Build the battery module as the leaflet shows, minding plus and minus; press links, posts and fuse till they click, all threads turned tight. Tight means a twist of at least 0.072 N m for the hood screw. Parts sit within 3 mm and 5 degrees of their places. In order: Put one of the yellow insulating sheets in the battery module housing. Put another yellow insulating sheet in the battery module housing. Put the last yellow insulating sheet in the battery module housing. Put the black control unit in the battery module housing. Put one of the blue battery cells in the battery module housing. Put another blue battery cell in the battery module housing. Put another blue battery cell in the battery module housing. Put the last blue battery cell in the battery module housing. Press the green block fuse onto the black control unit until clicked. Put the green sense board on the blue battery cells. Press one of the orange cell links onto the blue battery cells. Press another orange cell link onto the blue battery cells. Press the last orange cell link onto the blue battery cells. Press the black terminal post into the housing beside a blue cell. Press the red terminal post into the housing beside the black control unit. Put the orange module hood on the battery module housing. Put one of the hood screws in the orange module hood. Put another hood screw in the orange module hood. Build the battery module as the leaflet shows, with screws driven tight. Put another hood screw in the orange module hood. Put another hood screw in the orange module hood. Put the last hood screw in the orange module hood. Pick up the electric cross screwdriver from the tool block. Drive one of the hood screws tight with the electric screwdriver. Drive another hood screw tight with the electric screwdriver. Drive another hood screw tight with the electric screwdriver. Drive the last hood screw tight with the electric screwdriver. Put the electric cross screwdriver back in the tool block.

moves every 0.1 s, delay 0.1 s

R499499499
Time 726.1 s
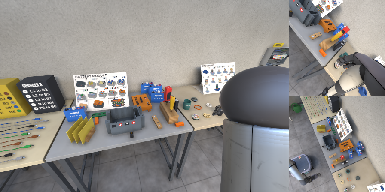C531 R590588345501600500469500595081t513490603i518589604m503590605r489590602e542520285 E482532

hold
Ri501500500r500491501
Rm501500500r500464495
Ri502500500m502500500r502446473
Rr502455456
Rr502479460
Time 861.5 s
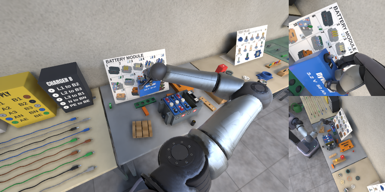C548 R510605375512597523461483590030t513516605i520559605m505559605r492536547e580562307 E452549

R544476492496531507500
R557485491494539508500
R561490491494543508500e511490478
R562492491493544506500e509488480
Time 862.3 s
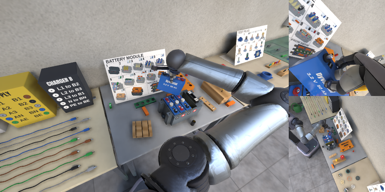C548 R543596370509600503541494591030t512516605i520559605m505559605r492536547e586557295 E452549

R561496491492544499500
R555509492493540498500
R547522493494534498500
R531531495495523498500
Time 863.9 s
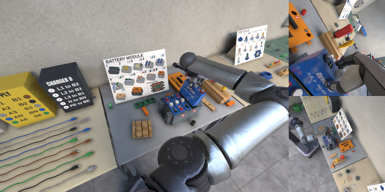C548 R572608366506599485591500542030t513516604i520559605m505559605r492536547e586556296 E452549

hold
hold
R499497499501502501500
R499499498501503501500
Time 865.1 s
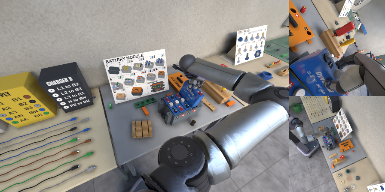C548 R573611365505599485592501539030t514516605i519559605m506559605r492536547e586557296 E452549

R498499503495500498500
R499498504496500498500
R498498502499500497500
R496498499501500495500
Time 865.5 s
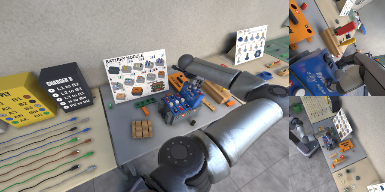C548 R573612366507598481592501539030t513516605i519559605m506559605r492536547e584558299 E452549

R493499497503500493500
R492499497503500493500
R491500497503500493500
R492500497503501494500
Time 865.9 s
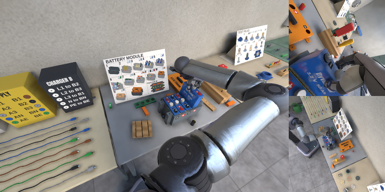C548 R571613366514597482592494539030t513516605i519559605m506559605r492536547e583558301 E452549

R493500497502500495500
hold
R497497498
hold
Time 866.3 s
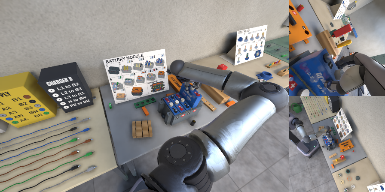C548 R570614366520597484591488539030t513516605i519559605m507559605r492536547e583558302 E452549

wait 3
R499496499
hold
hold
R500505498
R500514498501499501500
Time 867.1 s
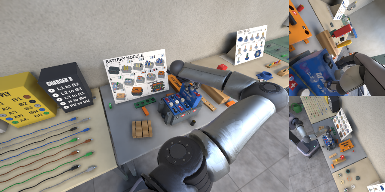C548 R570614366520597484591488539030t513516605i519559605m507559605r492536547e583558302 E452549

R500522498
R499525498
R498521498
R498515499
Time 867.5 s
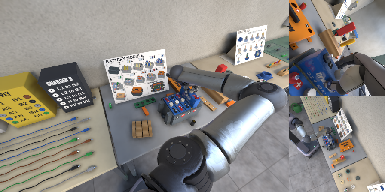C548 R570620366519597485591488540030t513516605i519559605m507559605r492536547e582559303 E452549

R499507499
hold
hold
Rt503535486i499482494
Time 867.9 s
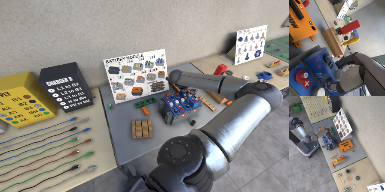C548 R570626365519597485591488540030t513516605i519559605m507559605r492536547e582560304 E452549

R498496499
hold
Rt502529491i498486496m498487495
Rt501524493i498488497m498489496
Rt500521495i498490498m499491497
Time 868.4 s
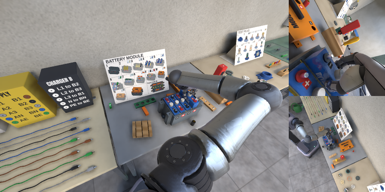C548 R570627365519597485591488540030t513516605i520559605m506559605r492536547e582560304 E452549

Rt500518496i499491498m500492497
Rt500517496i499492498m500493497
Rt500515496i499493498m500494497
R499498499t500508499i500496499m500497499
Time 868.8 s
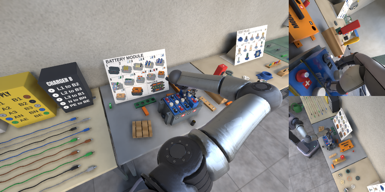C548 R570627365519597485591488540031t513515605i520559606m506559605r492536547e582560304 E452549

Rt500500501i500499500m500499500
Rt500490501i500508501m500508502r500499502
Ri500510501m500509501r500499504
Rt500495500r500499505
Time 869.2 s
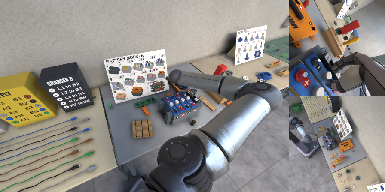C548 R570626366519597486591488540024t513520604i519556605m506557605r492536547e582560305 E452549

R499500499t500499500r500499505
Ri501501500m499501500r500499504
Rt500501500r500499503
Rr500500502
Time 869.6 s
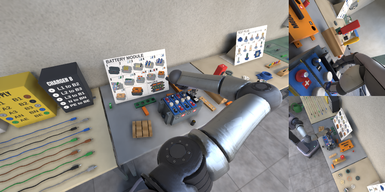C548 R570626366519597485591488540039t513513605i520565606m506565605r492534553e582560304 E452549

hold
Rr500500501
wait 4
R499499500
hold
R499500500
hold
hold
R496484500500498500500
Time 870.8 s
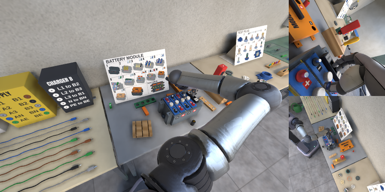C548 R570627366519597485591488540039t513514605i520565606m505565605r492534555e582560305 E452549

R489470500499493501500t500501500i500499500m500499500
R471468500497481504500e503491492
R452478500496468507500i500498500
R437494501495458508500t500501500i500499500
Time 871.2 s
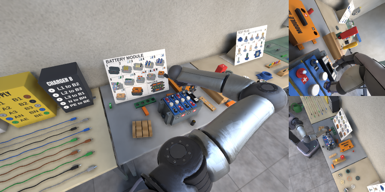C548 R565619366518597486586491551038t513514605i520564606m505564605r492534555e583559303 E452549

R430506502495453509500i500499500
R428513502494451509500t500501500m500499500
R428515501495451509500i500499500
R429516501495451509500t500501500
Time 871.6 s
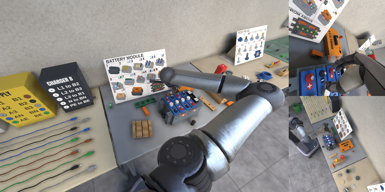C548 R542620367515598488547503588036t513515605i520563606m505564605r492534555e582559304 E452549

R428516501496451509500i500499500
R428516502497451508500t500501500m500499500
R428516502497450508500i500499500
R428517502498450508500t500501500m500499500
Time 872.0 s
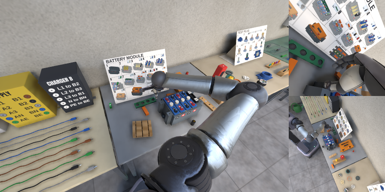C548 R518626368512599491492510599034t513516605i520562606m505563605r492534555e579564309 E452549

R428517502498450508500i500499500
R429516502499451507500t500501500m500499500
R429516502499451507500i500499500
R429516502499451506500t500502500m500499500
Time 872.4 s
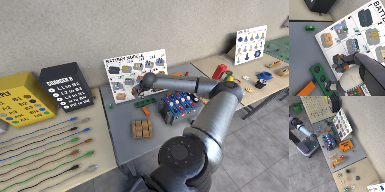C548 R494632369508599494438510578033t513516605i520561606m505562605r492534555e572571318 E452549

R428516502500450506500t500501500i500499500
R428516502501450506500t500502500m500499500e445533527
R428516502501450506500i500499500e435536524
R430516502502451505500m500499500e425536520
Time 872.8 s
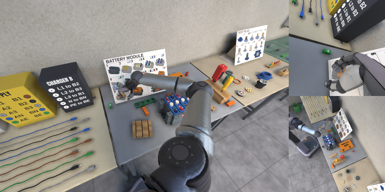C548 R470638370504600497405505531030t513518605i520560606m505561605r492534555e557580328 E452549

R433516501502452505500e419531513
R445519500503461504500
R460521499502472503500
R478516499502484502500
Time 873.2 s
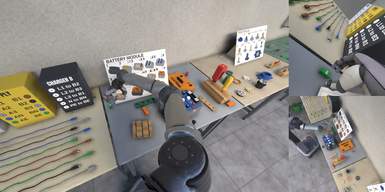C548 R451643371501600498401501484029t513519605i520560606m505560605r492534555e532591333 E452549

R491509499
hold
hold
hold
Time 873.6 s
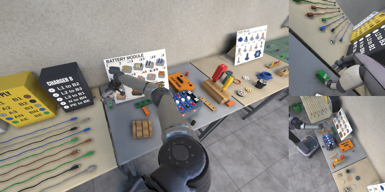C548 R445647371499600500404499470029t513519605i520560606m505560605r492534555e522594333 E452549

hold
hold
hold
R501499499
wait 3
R500506498500501499500
R500514498
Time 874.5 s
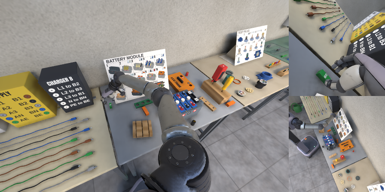C548 R445648371499600500404499471029t513519605i520560606m505560605r492534555e523594333 E452549

R500519497500502499500
R500518497
R501512498
hold
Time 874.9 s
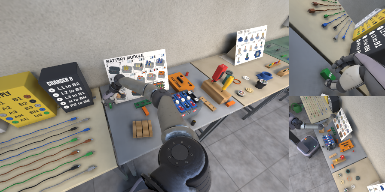C548 R446653370500600500404500472029t513519605i520560606m505560605r492534555e522595332 E452549

hold
Rt499504500i500494500m500496500
Rt499505500m500495500
Rt500505500i500493500m500495500
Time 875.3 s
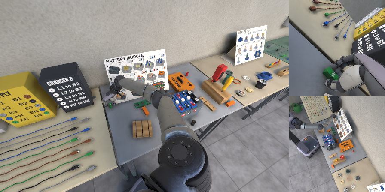C548 R446655370500600500404500472027t513519605i520559606m505560605r492534555e522596332 E452549

Rt500505500i500493500m500495500
Rt500505500i500493500m500495500
Rt500505500i500493500m500495500
Ri500494500m500495500
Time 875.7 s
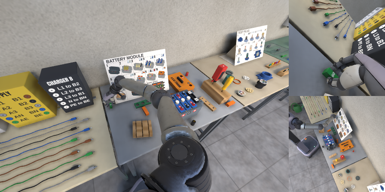C548 R446655370500600500404500472014t513525605i520550606m505553605r492534555e522596332 E452549

Rt500500499i499498499m500495500
Rt501506498i499495498m500498499
R500500499t501514496i498493497m500497498r500500498
Rt502521493i498490496m500495496
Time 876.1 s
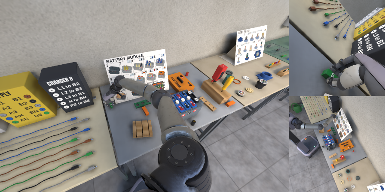C548 R446654370500600500404500472011t512524605i520547606m505549606r492534555e522596332 E452549

Rm500493496r500500497
hold
Ri497490496r500500498
Rt503518494r500500498
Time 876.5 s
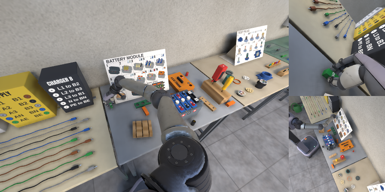C548 R446655370500600500404500472009t512527604i521547606m505550605r492534553e522596332 E452549

hold
Rt504518494r500500498
hold
Rr500500498
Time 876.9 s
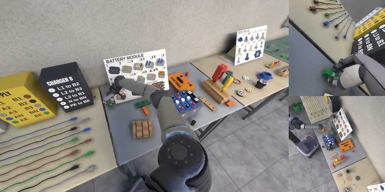C548 R446655370500600500404500472009t511527604i520547606m505550605r492534551e522596332 E452549

R500493499
R500483499
R500468499i498489496r500501499e508490503
R500454499e510484504
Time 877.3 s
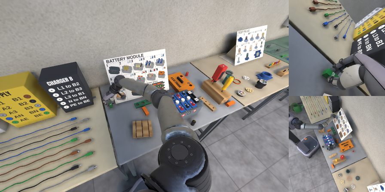C548 R446653370500600500404500472009t512527605i520548606m505550605r492534549e522595332 E452549

R500446498e509482505
R500445498e507481505
R500453498r499501499
R500464499
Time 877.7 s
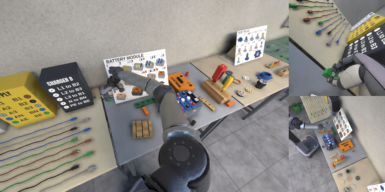C548 R446637370500600500404500473009t512527605i520548606m505550605r492535548e525590334 E452549

R500477499
R500488499
hold
hold
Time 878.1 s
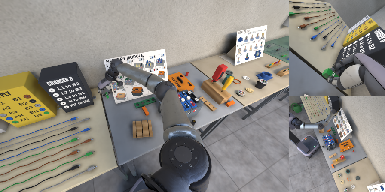C548 R446628371500600500404500472009t512527605i520548606m505550605r491536547e526586335 E452549

hold
B500499500
B498494496
B494485489
B488473481
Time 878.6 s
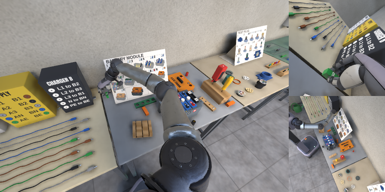C548 R446627371501600500404500472009t512527605i520548606m505550605r491536547e527586335 E452549

R504498500 B484463474
B480454468
B477447462
B474441458
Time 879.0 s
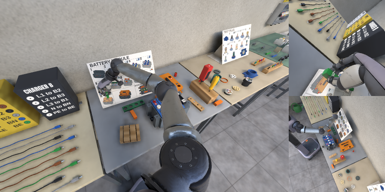C548 R446627371500600500404500473009t512527605i520548606m505550605r491536547e527586335 E452549

B472439456
B472438456
B473439457
B474442459
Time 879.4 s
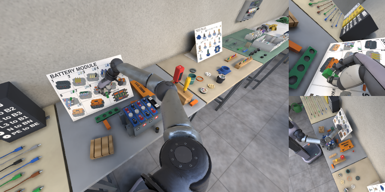C548 R446627370500600500404500473009t512527605i520548606m505550605r491536547e531586336 E452549

B477448463
B480456468
B485465474
B489475481
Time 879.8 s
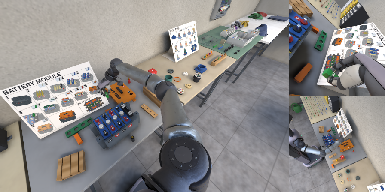C548 R445627370500600500404500473009t512527605i520548606m505550605r491536547e528586335 E452549

B494485489
hold
hold
hold
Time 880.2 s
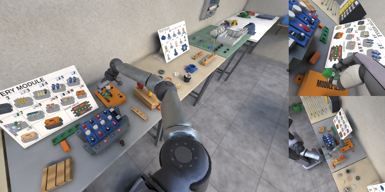C548 R445627370500600500404500472009t512527605i520548606m505550605r491536547e525586334 E452549

hold
hold
R504487496500498500500
R506477489500496500500
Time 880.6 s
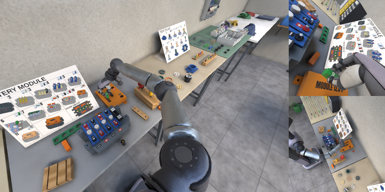C548 R446627371500600500404500472009t512527605i520548606m505550605r491536547e526586335 E452549

R515473473500489500500
R525480458500483500500
R533488447500478500500e540497496
R537494442500475500500e542499493
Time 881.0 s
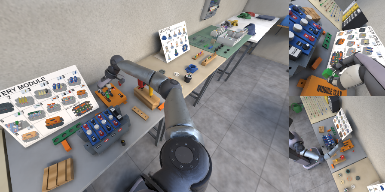C548 R450620364500600500407500463009t512527605i520548606m505550605r491536547e532583335 E452549

R536497441500475500500
R533499445499477500500
R525507458499483499500
R515514474499489499500
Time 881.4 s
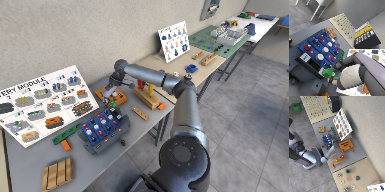C548 R461619345500600500421500439009t512527605i520548606m505550605r491536547e545582332 E452549

R507514487
hold
R500502498500499500500
hold
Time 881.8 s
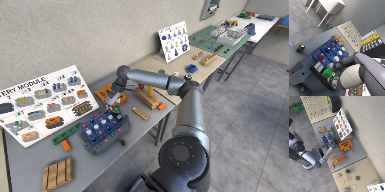C548 R465623339501600500427500432009t512527605i520548606m505550605r491536547e549582331 E452549

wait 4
R499499498
hold
hold
R499500499
